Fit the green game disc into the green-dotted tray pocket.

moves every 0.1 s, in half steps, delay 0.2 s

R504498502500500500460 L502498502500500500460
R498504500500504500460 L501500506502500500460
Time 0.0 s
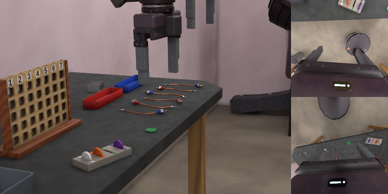C515 R535533577500600500448500415110e610447610 L504548490500600500552500585110e565466447

R490512499500510500460 L500500514504500498460
R476526499500522500500 L493502527509500495500
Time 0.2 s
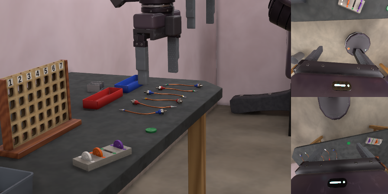C515 R535533577500600500447500415110e610447610 L504548490500600501552499585110e565466447

R460540501500534500460 L485506544515500490460
R446552500500546502461 L480508557519500488460
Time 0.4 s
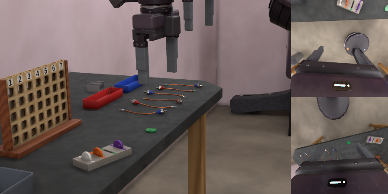C515 R532536577500600500441500420093e606448609 L503549493502600504552496585090e563467447

R435560497500554502500 L477508567523500487460
R433566498500558500500 L476508573525500487462
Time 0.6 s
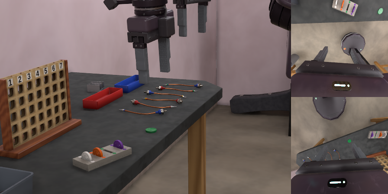C515 R526541577500600500428500431064e599452609 L501550499507599511552487585062e557469447

R433568498500558502500 L476508575526500485500
R441570497500558502500 L476510573526500485500
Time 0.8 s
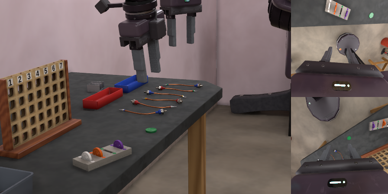C515 R518549577501600500414501449054e590457607 L497551507512597520551477583033e550471448

R449576498500558502500e429574498 L476510573527500487500
R462582500500558502500e436580505 L478510573527500487500
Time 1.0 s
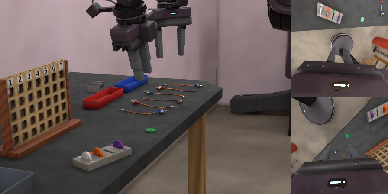C515 R511557576501600500405501469054e583464606 L494552515518594529549466580024e544474449

R474590501500558502500 L478510573526500485500
R480592500500558502500 L478516569524500485500
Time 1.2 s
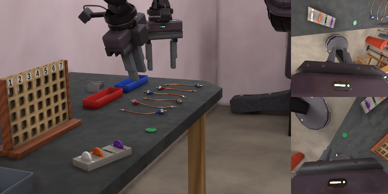C515 R506566576501600500400501491054e576473606 L492554523523590538547455576024e538478450

R482594498500558502500 L479524567525498487500
R486588500500554502500e462584504 L481530561525498487500
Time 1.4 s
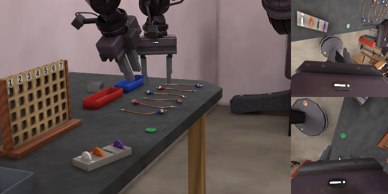C515 R503576576501600500401501513054e571481607 L489555531529584546544446572024e533481453

R488578499500548502500e468584506 L484532550523500487500
R492558501500536502500e478568501 L490526537517500492500
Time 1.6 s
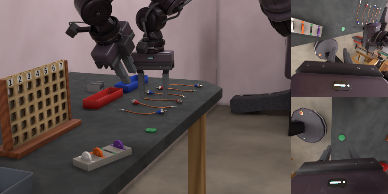C515 R501587576500600500406500534054e567489607 L486559538533578553540437567024e528485455

R498538500500524502500e485550496 L495518525512500497500
R502518500500512500500 L499508512
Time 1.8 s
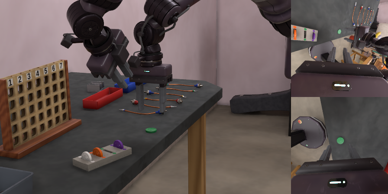C515 R500594576500600500412500547054e564497608 L485562542536573558538432562024e525488456

R502504502500504500500 L504500504502500500500
L504498502
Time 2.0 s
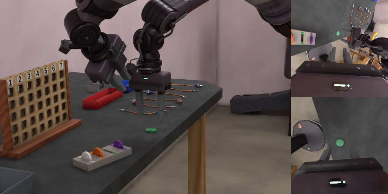C515 R500596576500600500415500552054e563500608 L484564543537571560537430561024e524489457

hold
hold
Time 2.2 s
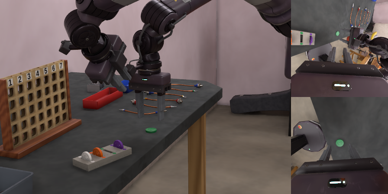C515 R500596576500600500415500552054e563500608 L484564544537571560537430560024e524489457

hold
L504498500
R506498501 L506496499
L506496501
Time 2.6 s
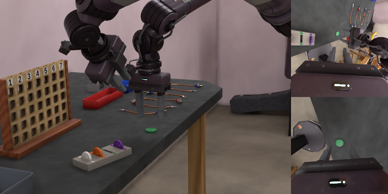C515 R499596576500600500415500552054e563500608 L484564544537571560537430561024e524489457

hold
R504498502
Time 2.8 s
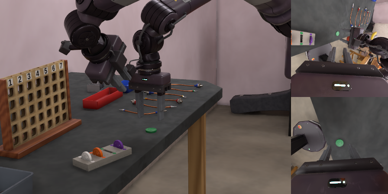C515 R500596576500600500415500552054e564500608 L484563544537571560537430561024e524489457

hold
R504500500 L504498500
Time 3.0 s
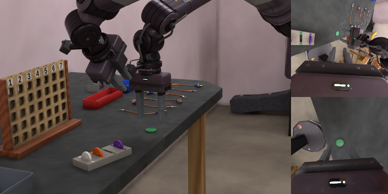C515 R500596576500600500415500552054e564500608 L484563544537571560537430561024e524489457

R504512500
R502524500498500500490
R502532502
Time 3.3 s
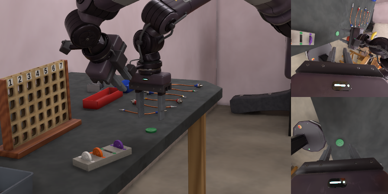C515 R500597576500600500415500552054e563501608 L485563544537571560537430561024e524489456

R502534500e494538497
R502526500500500502500e494536499
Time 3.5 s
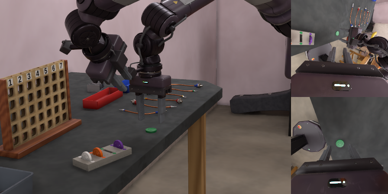C515 R500600576500600500415500552054e563503608 L485563544537571560537430561024e524489456

R504516500e497518494
R504506502e499506492
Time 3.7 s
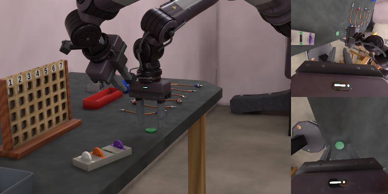C515 R500604576500600499415500552044e562507609 L485563544537571560537430561024e524489456

Re499506492
hold
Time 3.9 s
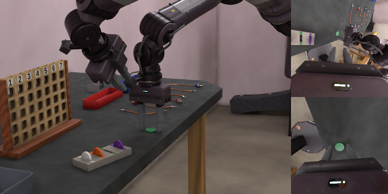C515 R500606576500600500415500552044e562507608 L485564544537571560537430561024e524490456

R502498502500500500460
R502498502500500500460
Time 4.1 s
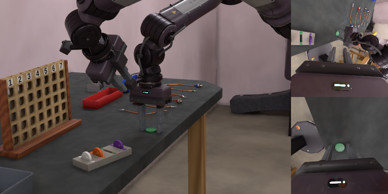C515 R500605576500600500415500552044e562507609 L485563544537571560537430561024e524490456

R504500502500500500460
hold
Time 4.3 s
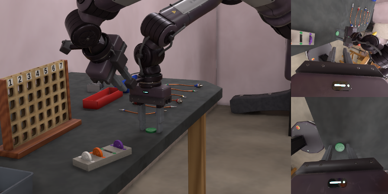C515 R500605576500600500415500552044e562507608 L485563544537571560537430561024e524490456

R504498500500500500463
hold
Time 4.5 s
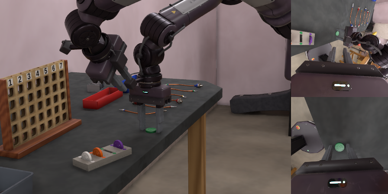C515 R500606576500600500415500552031e562507608 L485563544537571560537430561024e524490456

hold
hold
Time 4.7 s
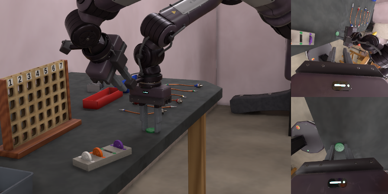C515 R500606576500600500415500552030e562507608 L485563544537571560537430561024e524490456

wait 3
R504486502
R502470500498500502500
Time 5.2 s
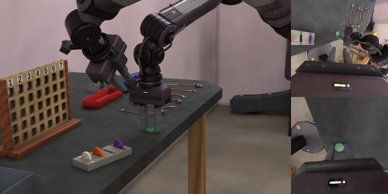C515 R500605576500600500415500552030e562507608 L485563544537571560537430561024e524490456

R499448492493500505500
R496434482485500510500
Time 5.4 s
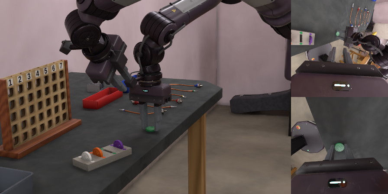C515 R499603576499600499415500552030e563505609 L484563544537571560537430561024e524490456

R488432465472500517500 L502498500502498500500
R480434448458500523500
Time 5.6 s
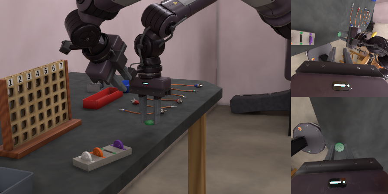C515 R499595574496600494415499552030e564501613 L485563544537571560537430560024e524490456

R477436440451500528500 L502500500500500500500
R475438436449500530500
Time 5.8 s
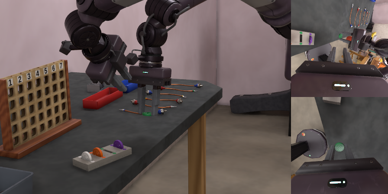C515 R496588568487597480415500552030e567500622 L484563544537570561536429560024e524490456

R475438436451500530500
R477442442455500527500
